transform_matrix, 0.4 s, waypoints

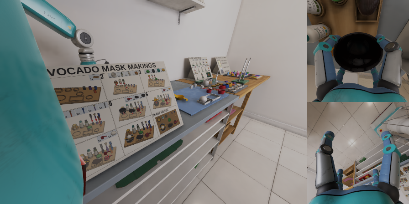R 408 -388 350, 0 0 -100, 1 100 0, 126, tips 0 -73 123, 72 0 123, 0 72 123, -72 0 123. L 231 654 138, 1 0 -100, 81 -58 1, 100, tips 0 59 124, 56 0 123, 0 -55 123, -56 0 124. Base. Head 50 25. Camera 133 71 293, 59 69 -42, 76 -64 0
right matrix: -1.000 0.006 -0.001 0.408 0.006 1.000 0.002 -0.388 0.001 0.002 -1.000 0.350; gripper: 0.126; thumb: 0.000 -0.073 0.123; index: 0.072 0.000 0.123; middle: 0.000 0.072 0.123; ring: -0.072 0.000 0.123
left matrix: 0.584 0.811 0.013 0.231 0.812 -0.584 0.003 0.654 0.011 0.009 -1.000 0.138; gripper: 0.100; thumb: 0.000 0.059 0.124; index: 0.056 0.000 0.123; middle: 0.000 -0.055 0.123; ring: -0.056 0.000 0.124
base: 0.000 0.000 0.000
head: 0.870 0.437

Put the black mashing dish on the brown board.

right matrix: -1.000 0.006 -0.005 0.411 0.006 1.000 0.002 -0.388 0.005 0.002 -1.000 0.348
left matrix: 0.584 0.811 0.010 0.234 0.811 -0.584 0.004 0.654 0.009 0.006 -1.000 0.138; gripper: 0.085; thumb: 0.000 0.045 0.125; index: 0.029 -0.001 0.121; middle: 0.000 -0.029 0.121; ring: -0.029 -0.001 0.122
base: -0.007 0.000 0.005
head: 0.869 0.437
